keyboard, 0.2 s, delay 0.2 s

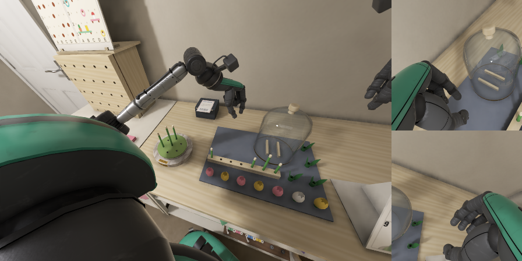R 376 185 253, 0 100 0, 67 0 75, 30, tips 15 24 125, 21 69 126, 4 70 125, -12 70 122, -28 72 109. L 119 283 367, 22 94 -26, -78 1 -62, 8, tips 15 -30 124, 15 -63 125, 7 -43 74, -10 -40 66, -21 -39 60. Base. Head 42 38. Camera 502, -7 69 72, 100 10 0

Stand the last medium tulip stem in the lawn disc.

R> x1 L> d27 f19 s33 e3
